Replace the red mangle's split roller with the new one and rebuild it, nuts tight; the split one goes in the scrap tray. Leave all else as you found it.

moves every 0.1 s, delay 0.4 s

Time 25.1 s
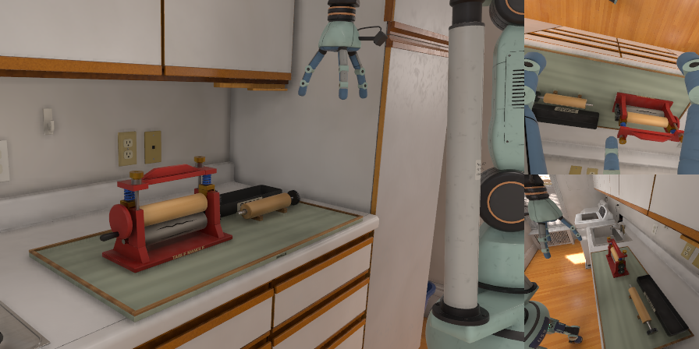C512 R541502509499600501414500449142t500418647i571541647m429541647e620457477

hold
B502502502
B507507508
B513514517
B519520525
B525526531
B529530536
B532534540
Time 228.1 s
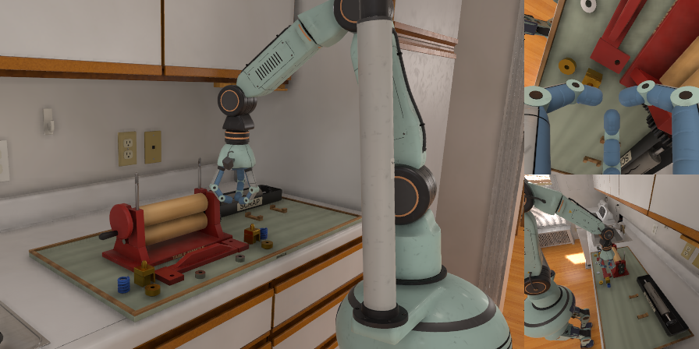C512 R487574525500600500424500565016t500481632i513508631m487508631e549461490

R509507504i501500501
R507506503500501500500
R504504502
R503502501
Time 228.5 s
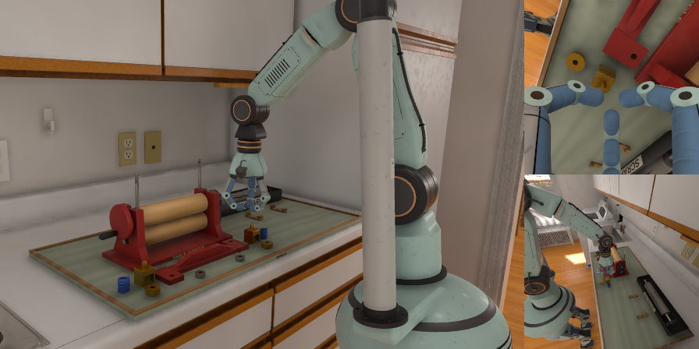C512 R494579527500600500424500565020t500482632i515509632m485509632e550461491

R501501501
hold
hold
hold
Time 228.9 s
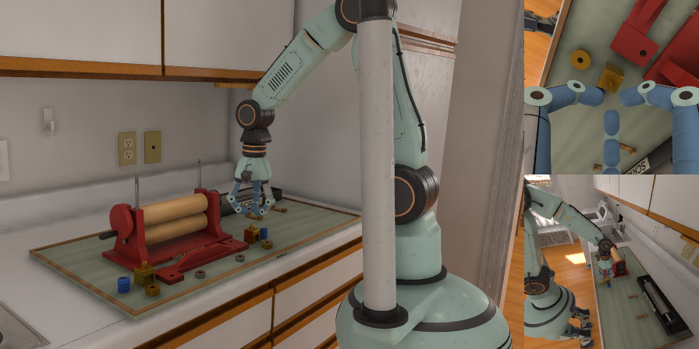C512 R496581528500600500424500565020t500482632i515509633m485509632e550461492

hold
hold
R500501500
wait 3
R501507499500498500500
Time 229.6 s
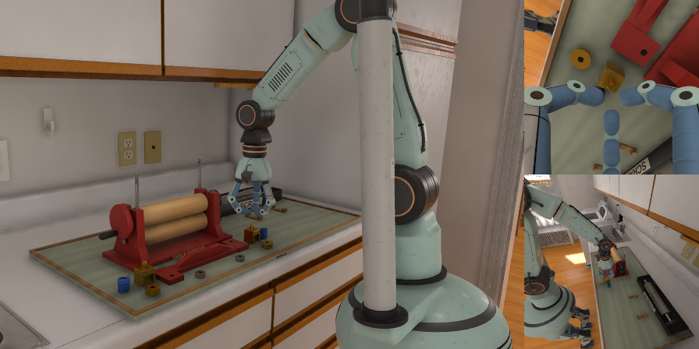C512 R496581528500600500424500565020t500482632i515509633m485509632e550461492

R501515499500497500500
R500520499
R500520499500499500500t500505500i496497500m504498500
R500517499
R501511500t500505500i495497500m504498500
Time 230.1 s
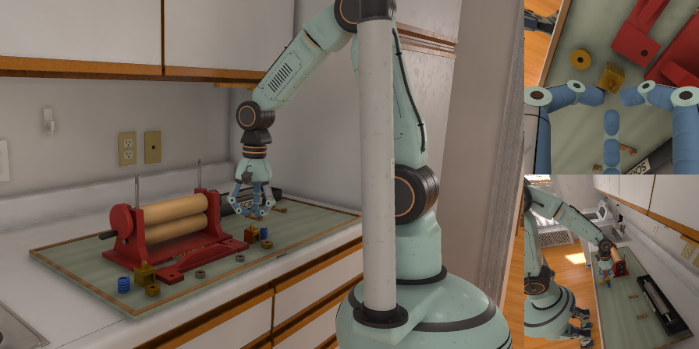C512 R496583528500600500423500564020t500482632i515509633m485509632e548461493

R500505500t500504500i495498500m504498500
R500502500t500504500i496498500m499500500
Rt500499500i499500500m501500500
Rt500502498i495497497m505497497
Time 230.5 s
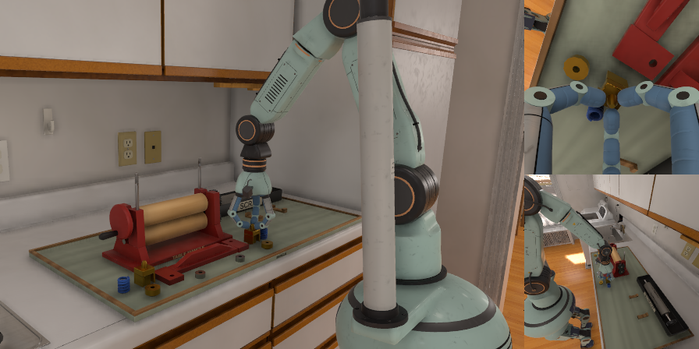C512 R496591528500600500422500563012t500486632i512507633m487507633e544463496

Rt500506496i491495493m511494493
Rt500509494i488493490m513492490
R501500500m512493491
R501495500
R500488500
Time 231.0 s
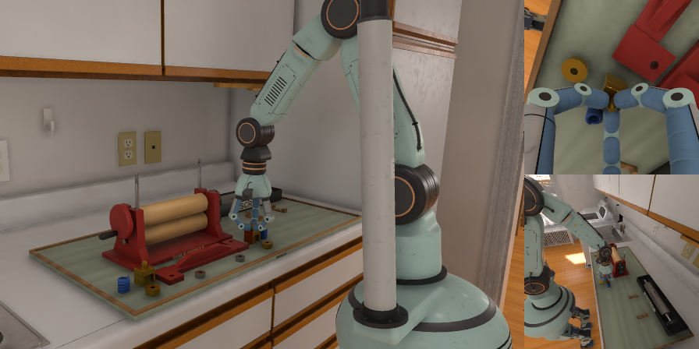C512 R496591528500600500422500563008t500488632i510505632m489506632e543463496

R498480501i488494491
R496473502
R492465505
R486458508
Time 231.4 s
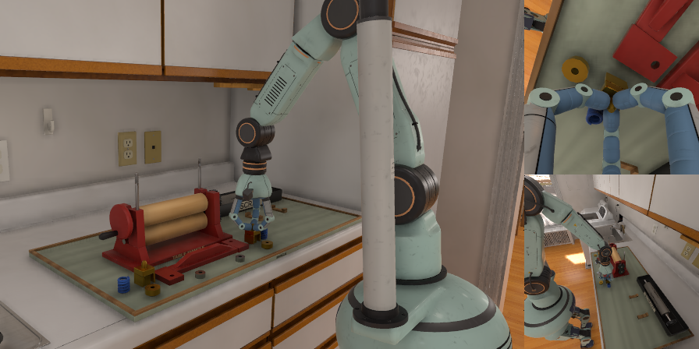C512 R496590528500600500422500563006t500489632i509505632m489506632e545463495

R481455510500501500500
R478456511
R471462511500501500500
R464471510
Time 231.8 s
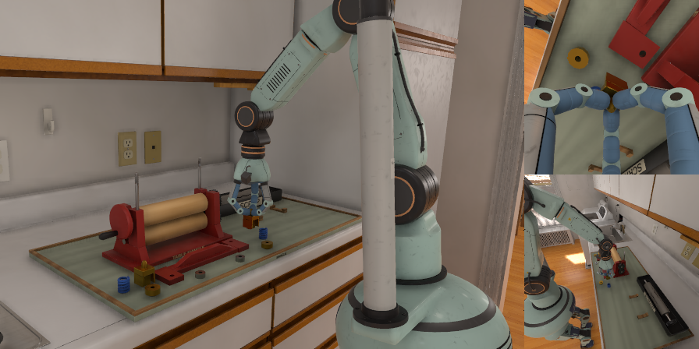C512 R494579529500600500422500563006t500489632i509505632m489506632e549461492

R459485508500501499500
R460497505500501500500
R468503503
R480504501
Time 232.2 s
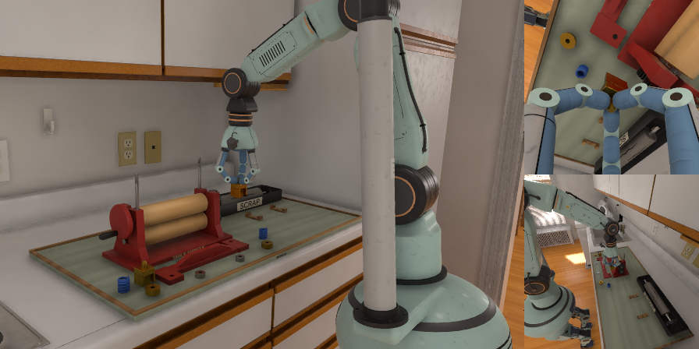C512 R485560534500600500423499564006t500489632i509505632m489506632e550460491

R491503501
R497501500
R500500500
hold
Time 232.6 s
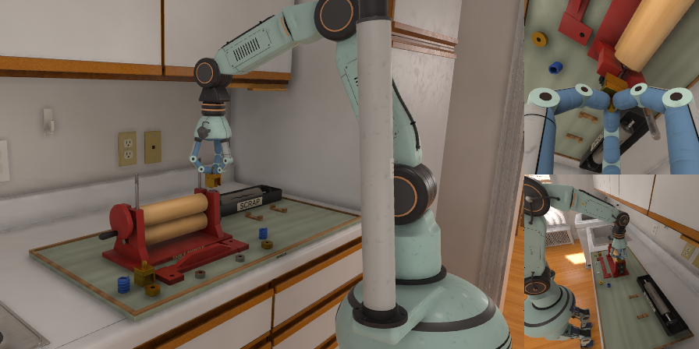C512 R468557536500600500424500565006t500489632i509505632m489506632e539465496

hold
hold
R500501499500502499500
R499503499501503499500
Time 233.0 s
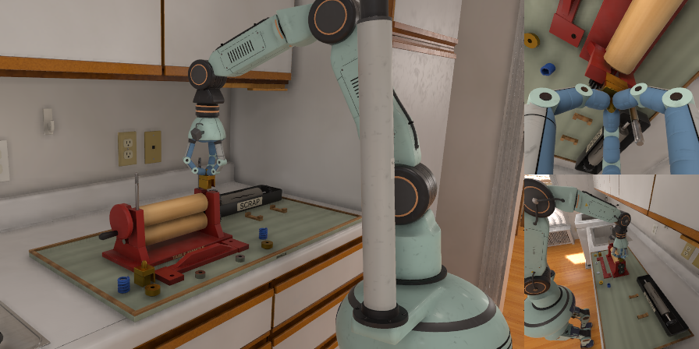C512 R466558537500600500424500565006t500489632i509505632m489506632e537466497

R499505499
R500506499
R500507500
R500509500
R500510500
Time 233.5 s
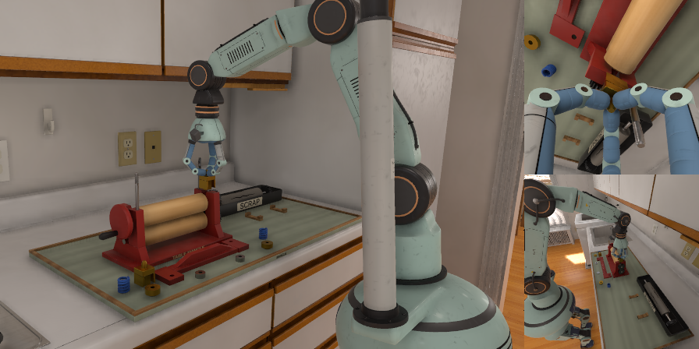C512 R466559536501600501426500567006t500489632i509505632m489506632e536466497

R500509500
R501506500
hold
hold
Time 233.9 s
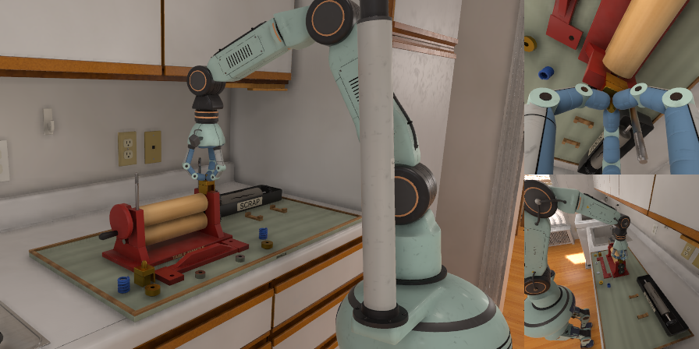C512 R466563536501600501426500567006t500489632i509505632m489506632e535467497

hold
Rt500504498i494497496m507497496
Rt500501500i499500500m501500500
Rt500498500i502501500m498501500
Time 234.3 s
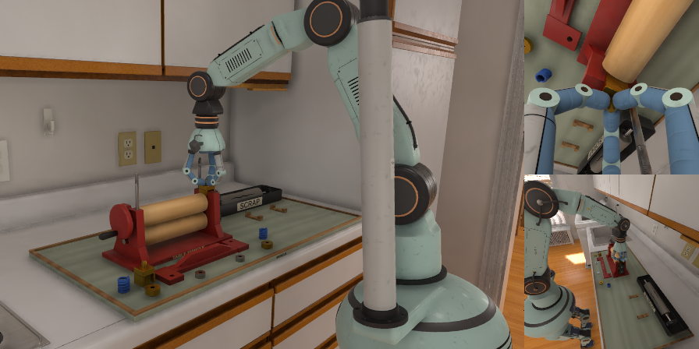C512 R466565536501600501426500567007t500489632i510505632m489506632e535467498

Rt500496500i504502500m496502500
Rt500495500i504502500
Rt500496500m497502500
Rm498501500
Ri502501500
R499496500
R499489500
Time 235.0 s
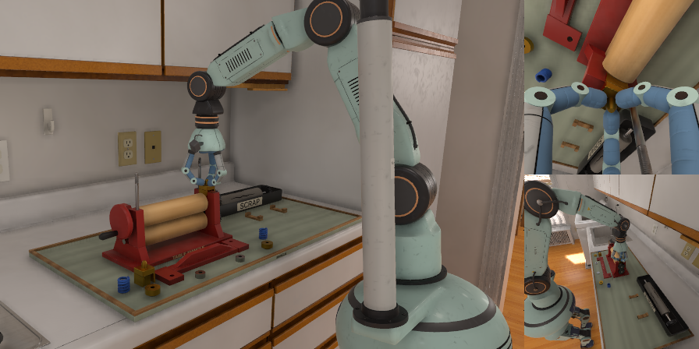C512 R466565536501600501426500567015t500484632i513507631m486508632e535467498

R506482500t500491501i508505501m493504501
R519477500
R532482501
R543496501
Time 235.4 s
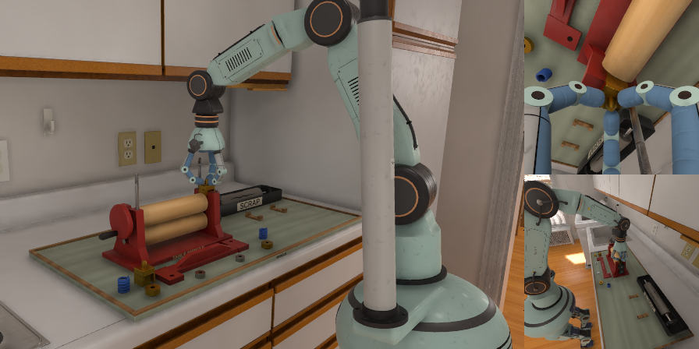C512 R466563536501600501426500567018t500483632i515508631m485509632e535467498

R545513501499499500500i501501500
R541528501
R535538501
R530543500
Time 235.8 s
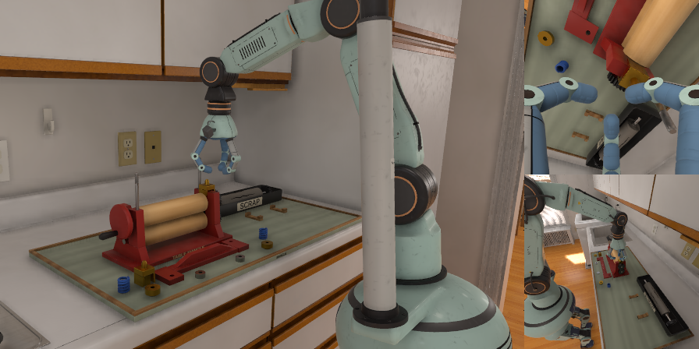C512 R478556536500600501426499567034t500475633i522512632m478512633e546462493

R527543500500499500500
R524540500
R520532500
R514523500
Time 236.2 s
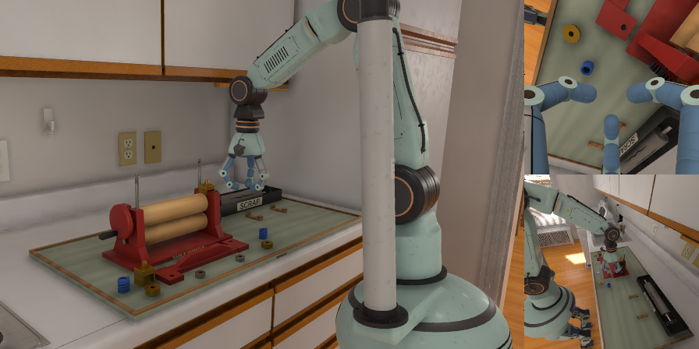C512 R494571537500600500425500566035t500474633i522513632m478513633e551461492

R508513500
R503505500
R501501500
hold
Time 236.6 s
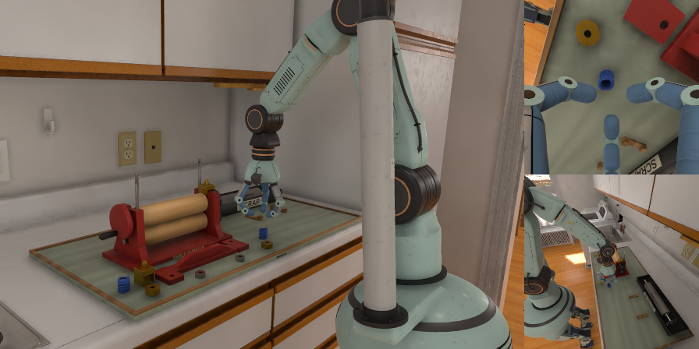C512 R502585537500600500424500565035t500474633i522513632m478513633e549462495

hold
R500507500
R499514499
R499519499
R500520500t500506500i496498500m505498500
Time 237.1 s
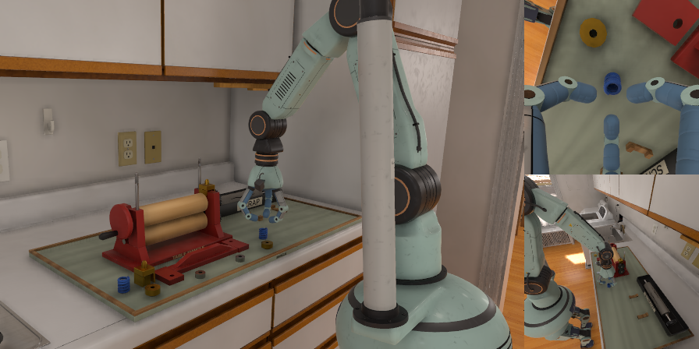C512 R504587537500600500424500565035t500474633i522513632m478513633e548462496

R500517500
R500511500i496498500m504497500
R500506500t500503500i496498500m504497500
Rt500503500i496498500m504497500
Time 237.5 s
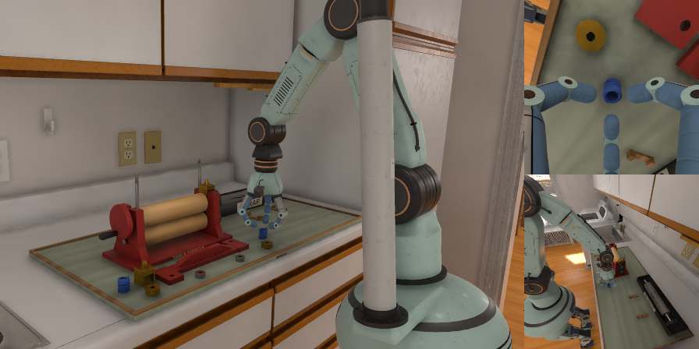C512 R503594536500600500424500565035t500474633i522513632m478513633e544464500

Rt500503500i496497500m505498500
Rt500501500i496497500m501500500
Rt500500499i499499499m502499498
Rt500502497i496498496m505497496
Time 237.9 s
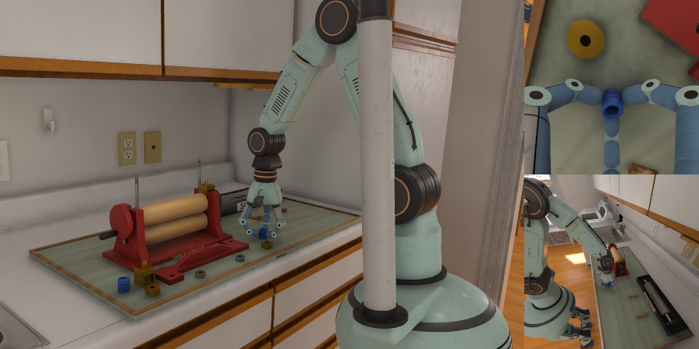C512 R503598536500600500424500565023t500481633i517510633m483509633e542466502

R500499500t500504497i495498496m506496496
R500494500
R500488500t500503499i496498498
R499482500
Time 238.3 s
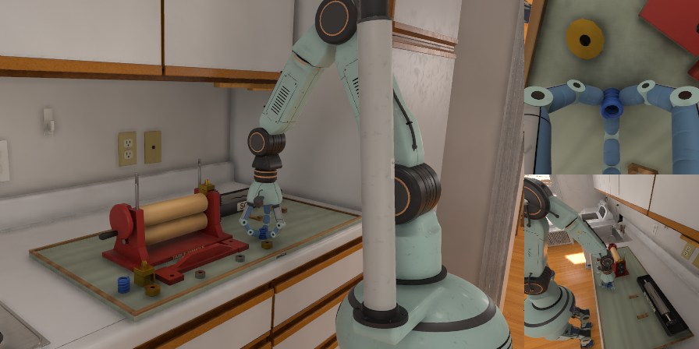C512 R503598536500600500424500565020t500481633i516509633m485509633e542466502

R497477500
R490470500
R483464500
R478461500
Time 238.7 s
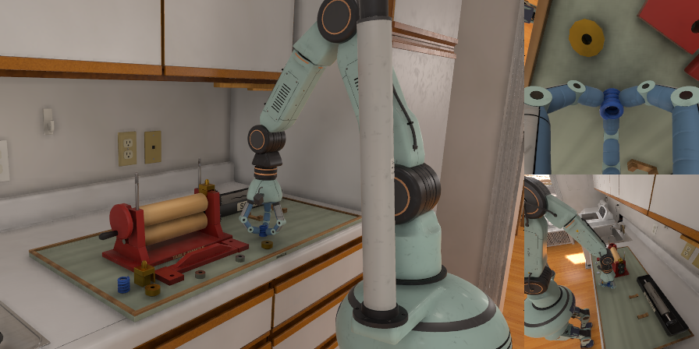C512 R503594536500600500424500565019t500482632i515509632m485508632e545464499

R474460500i495498497
R471461500t500504498i494497497m506497497
R469463500i494497496m507496496
R465468501
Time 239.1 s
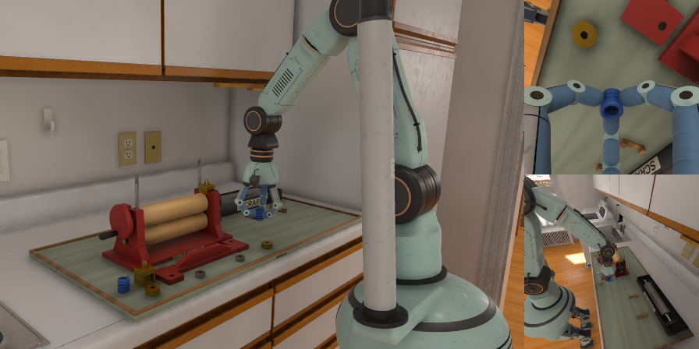C512 R498580536500600500424500565019t500482632i515508632m485508632e549461494

R461474500
R461482500
R464488500
R473493500
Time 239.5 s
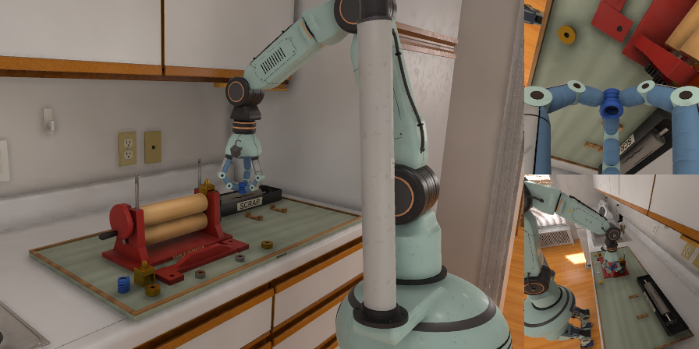C512 R485564536500600500424500565019t500482632i515508632m485508632e548461493

R482496500
R491498500
Rt500503498i496498498m505498497
hold
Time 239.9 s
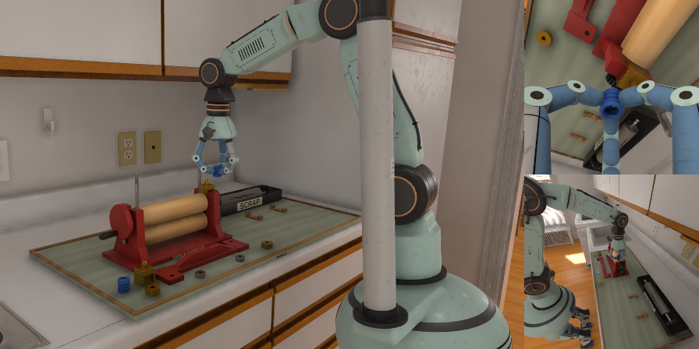C512 R469556537500600500424500565019t500482632i515508632m485508632e539465496

hold
R500505500
R500509500
R500509500
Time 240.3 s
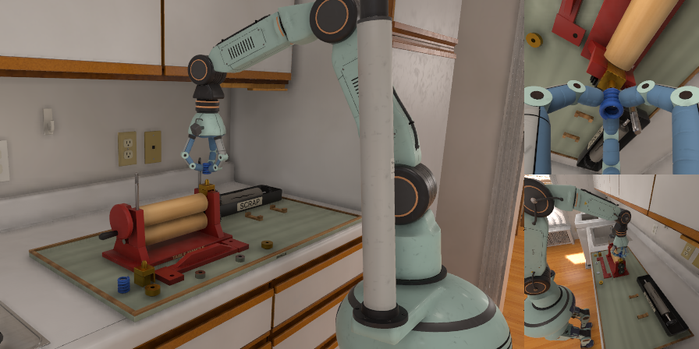C512 R466555537500600500424500565019t500482632i515508632m485508632e538466496

R500509500
R500510500
R500510500
R500506500
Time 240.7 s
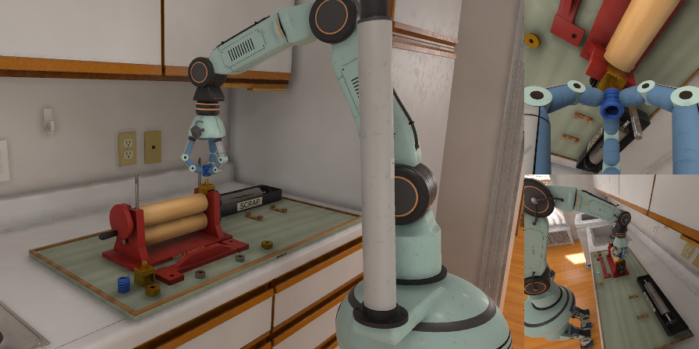C512 R466558537500600500424500565019t500482632i515508632m485508632e537466497

hold
hold
Rt500502499i497499498m503498498
Rt500501500i499500500m501499500
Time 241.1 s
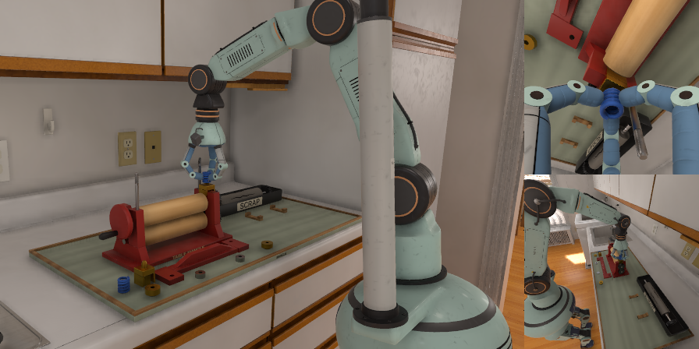C512 R466562537500600500424500565019t500482632i515508632m485508632e536467497

Rt500499500i501500500m499500500
Rt500497500i503501500m497502500
Rt500495500i504502500m496503500
R500501500t500492500i506504500m493505500
Rt500495500m495503500
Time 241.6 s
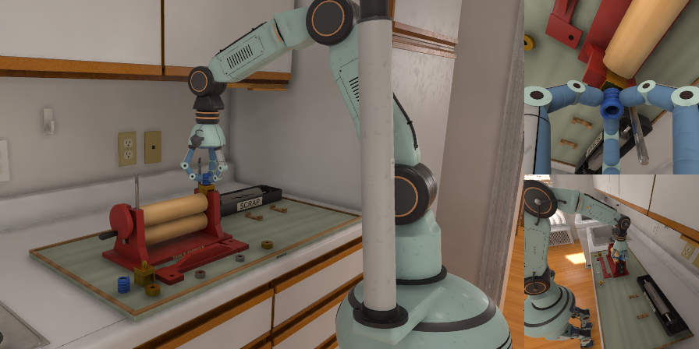C512 R466562537500600500424500565020t500482632i516509632m485508633e536467497

hold
hold
hold
R500498500
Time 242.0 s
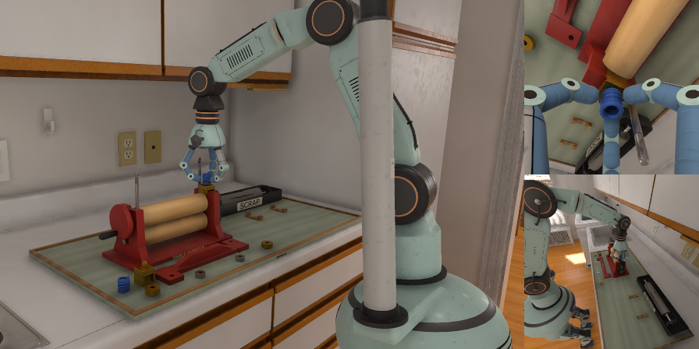C512 R466562537500600500424500565034t500474632i521512632m479512633e536467497

R500492500
R500484498500499500500t500505500i496498500m504498500
R501478491500497500500
R501478482500494500500t500505500i496498500m504498500
R502490467500489500500t500503500i496498500m504498500
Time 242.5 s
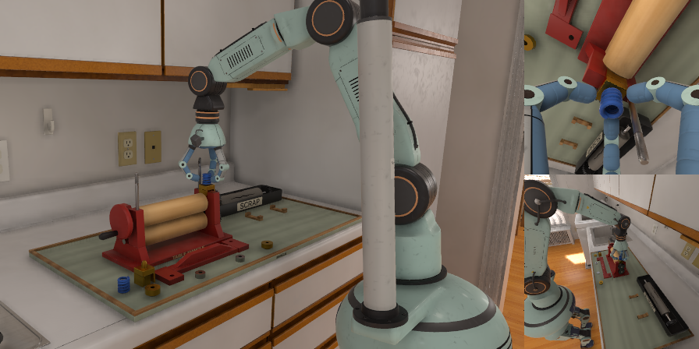C512 R466561537500600500424500565036t500474632i523513632m478513633e536467497

R502503455499484500500t500503500i496498500m503498500
R502509449499482500500t500499500i499499500m501499500
R503510448500482499500t500501499i496498498m504498498
R503510448500482500500t500500499i499499499m502499499
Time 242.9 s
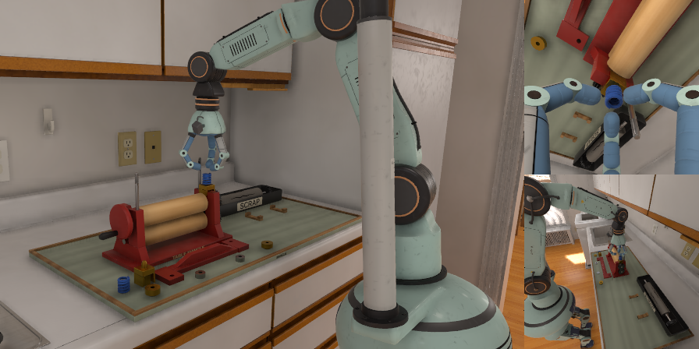C512 R466553528500600500418499558026t500480632i518511632m482510633e541464493

R501511448499481500500t500503499i496498498m504498498
R496514450499481500500t500499501i501501501m499500501
R489517453499482500500t500501500i498499500m502499499
R482520457499482500500t500500501i502501501m498501501
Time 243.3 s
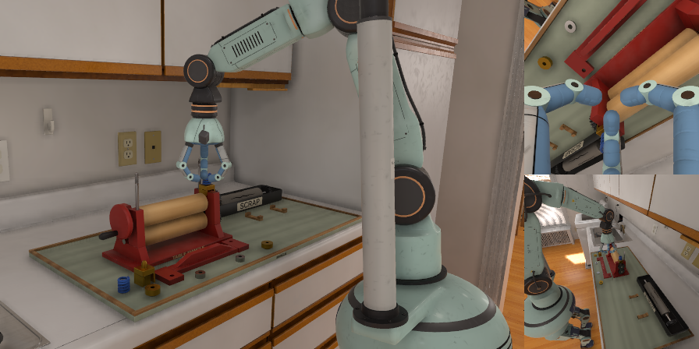C512 R467557509500600501407500537021t500480632i515509632m485509632e544462488

R476523461499481500500i501500501
R471526464499481500500
R468526466499482500500
R469525469499484500500
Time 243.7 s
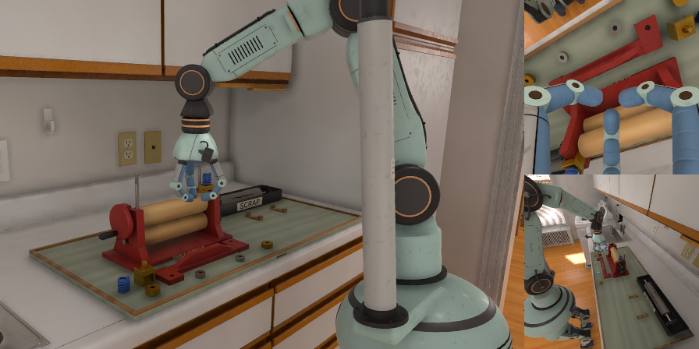C512 R463564485500600501400500506018t500481632i514508632m486508631e540463483

R472523473499485501500
R479517480499488501500
R487510487500493501500
R494505493500496501500
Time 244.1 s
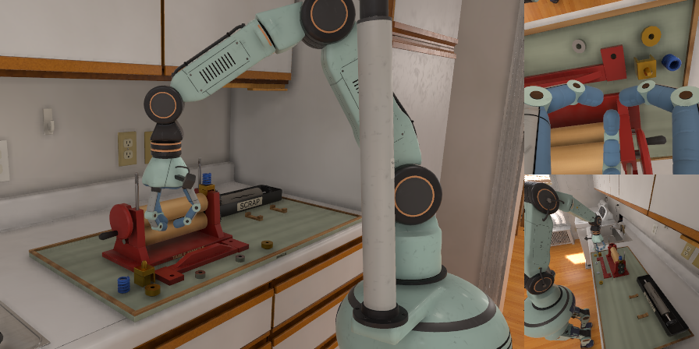C512 R449575471501600500402501479020t500482632i515509632m485509632e524470478

hold
R500500501
hold
hold
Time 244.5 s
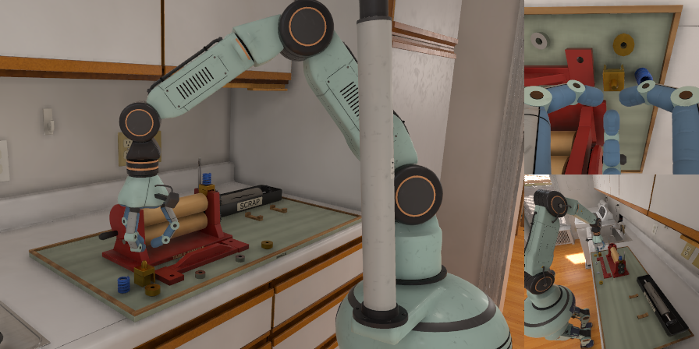C512 R443581464500600500406500467020t500482632i515509632m485509632e517475475

hold
R500507500
R500515501
R500520501
R500521500t500505500i496498500m504498500
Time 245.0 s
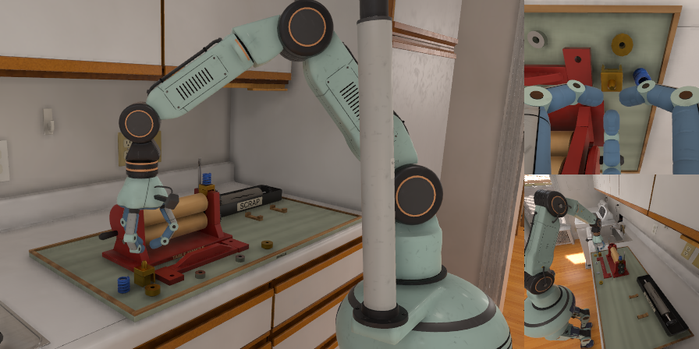C512 R443581464500600500406500467020t500482632i515509632m485509632e517475475

R500517500
R501511500t500505500i496498500
R500505500t500504500i496498500m504498500
Rt500504500i496498500m504498500
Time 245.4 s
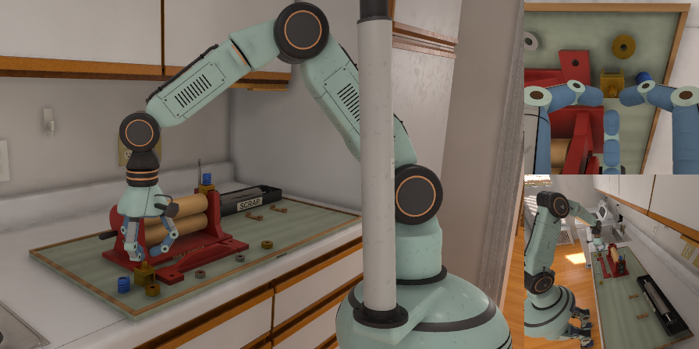C512 R443587464500600500406500467020t500482632i515509632m485509632e513477475

Rt500499501i501500501
Rt500502498i496498497m503498497
Rt500506495i491495493m508495493
Rt500509493i487493490m511493490
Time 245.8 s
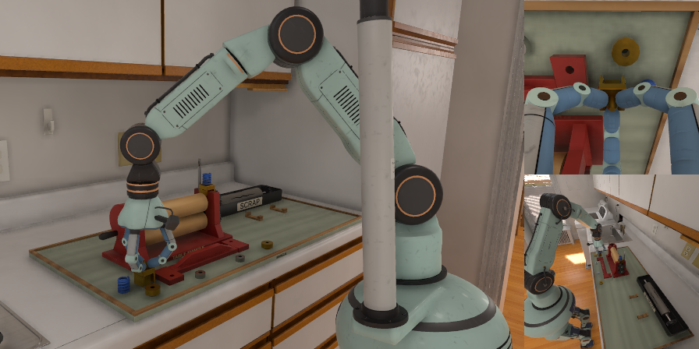C512 R443591464500600500406500467009t500488632i511507632m489506632e512478475

R501501500t500508495m511494492
R500495500i488493492
R500488500
R499479501
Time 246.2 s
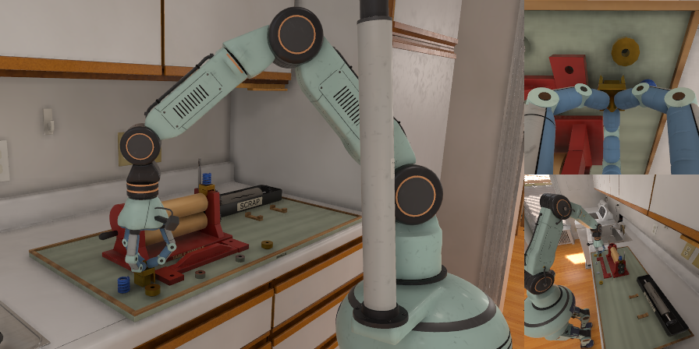C512 R443591464500600500406500467007t500489631i510506631m490505631e512478475

R498471502
R495462506
R492455509
R490452512
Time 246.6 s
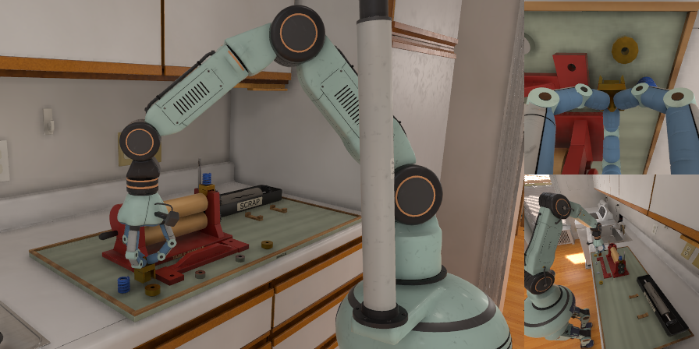C512 R443587465500600500406500467007t500489631i510506632m490505631e514476475

R489451513
R488451513
R488452513
R488453516
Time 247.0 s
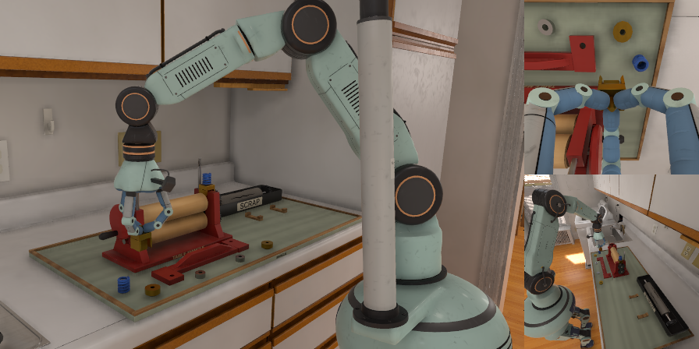C512 R440568468500600500406500467007t500489631i510506632m490505631e519473477

R488457522
R487467532
R486480539
R488505536
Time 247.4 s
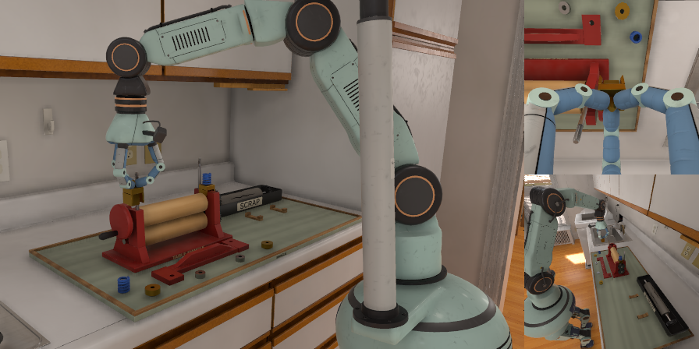C512 R435547474500600500406500467006t500489631i510506632m490505631e520472479

R492527527
R496539514
R499541504
R501533499
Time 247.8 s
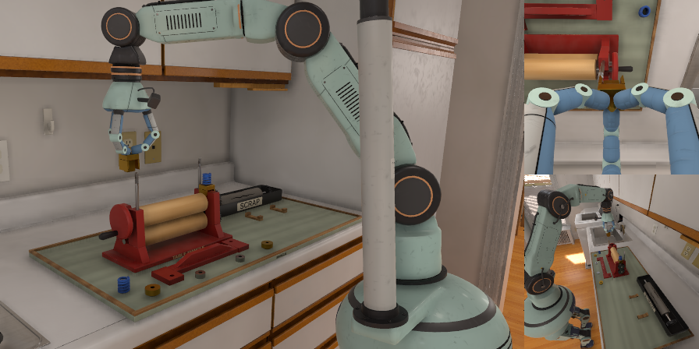C512 R429539490500600500406500467006t500489631i510506632m490505631e516476484

R501521499
R500509500
R500503500
hold
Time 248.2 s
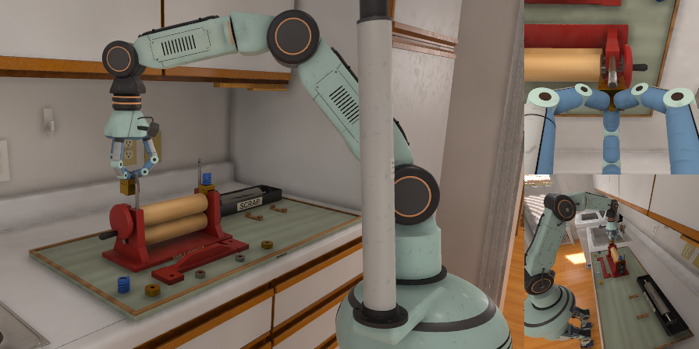C512 R428554493500600500406500467006t500489631i510506632m490505631e514478485

hold
R500501499499501501500
R500503499498502501500
R500504500
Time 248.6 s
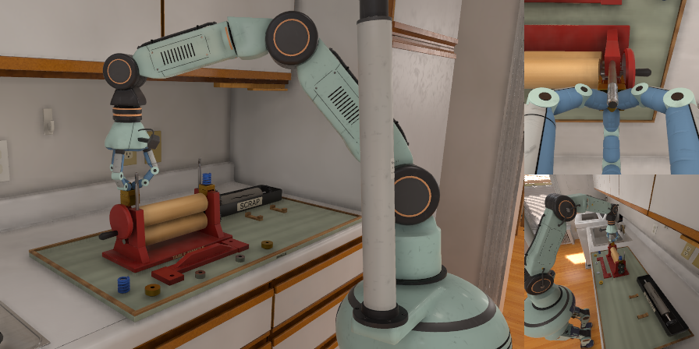C512 R428558493500600500406500467006t500489631i510506632m490505631e513478485

R500506500
R500508500
R501509500
R501510500
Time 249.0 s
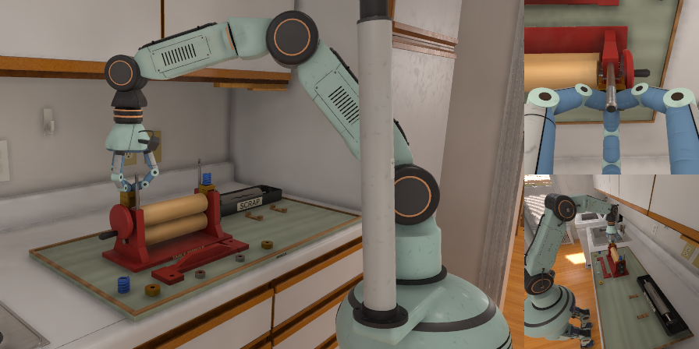C512 R428559493499600498405499468006t500489631i510506632m490505631e513478486

R500509500
R500505500
hold
hold
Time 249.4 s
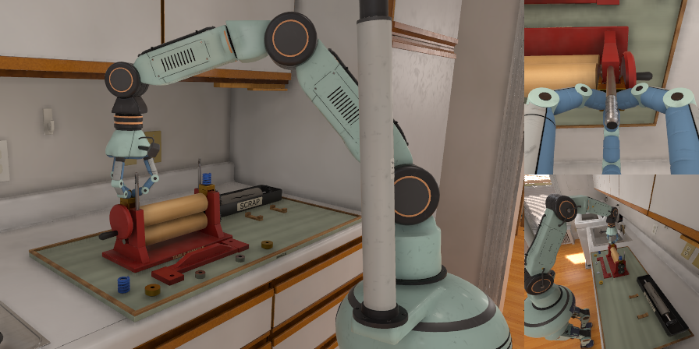C512 R428563493499600499405499468007t500489631i510506632m490505631e512479486

R501501499t500506496i490494492m510495493
Rt500503498i495497497m504498497
Rt500499500i501500500m499500500
Rt500497500i502501500m498501500
R500501500t500495500i504502500m496502500
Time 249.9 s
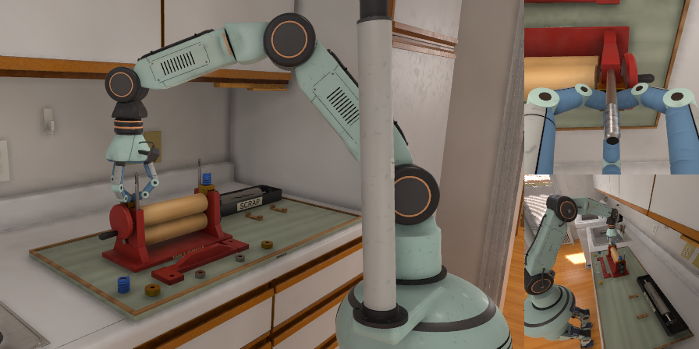C512 R428565493499600499405499468007t500489631i510506632m490505631e512479486

hold
Ri503502500m497502501
Rt500498500m497502501
R500500500i502501500
